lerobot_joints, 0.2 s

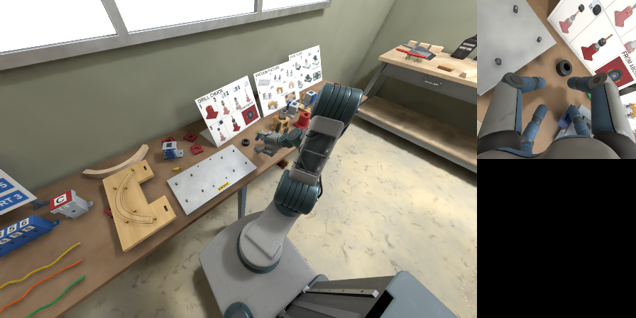R joints 74 -14 25 136 -42 -1 24, 465 -329 897, 71 12 -70, 21 -98 4, 69, tips 0 -40 157, 40 0 157, 0 47 160, -40 0 157. Torso joints 585. Base. Head -33 51. Camera 4 123 1551, 53 -34 -78, -54 -84 0
{"j1.pos": 74.1, "j2.pos": -14.1, "j3.pos": 24.7, "j4.pos": 136.4, "j5.pos": -42.4, "j6.pos": -0.6, "j7.pos": 24.1, "grip.pos": 43, "thumb_x.pos": 0.0, "thumb_y.pos": -40.4, "thumb_z.pos": 157.2, "index_x.pos": 40.2, "index_y.pos": 0.0, "index_z.pos": 157.3, "middle_x.pos": 0.0, "middle_y.pos": 47.3, "middle_z.pos": 160.5, "ring_x.pos": -40.2, "ring_y.pos": 0.0, "ring_z.pos": 157.3, "t1.pos": 585.0, "forward.pos": 0.0, "left.pos": 0.0, "turn_left.pos": 0.0, "pan.pos": -32.9, "tilt.pos": 51.0}

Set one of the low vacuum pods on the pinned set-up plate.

{"j1.pos": 74.1, "j2.pos": -13.3, "j3.pos": 23.2, "j4.pos": 134.1, "j5.pos": -43.9, "j6.pos": 4.4, "j7.pos": 27.5, "grip.pos": 52, "thumb_x.pos": 0.0, "thumb_y.pos": -40.3, "thumb_z.pos": 157.3, "index_x.pos": 40.1, "index_y.pos": 0.0, "index_z.pos": 157.9, "middle_x.pos": 0.0, "middle_y.pos": 61.7, "middle_z.pos": 161.6, "ring_x.pos": -40.1, "ring_y.pos": 0.0, "ring_z.pos": 158.0, "t1.pos": 585.0, "forward.pos": -0.1, "left.pos": 0.0, "turn_left.pos": 0.0, "pan.pos": -32.9, "tilt.pos": 51.0}
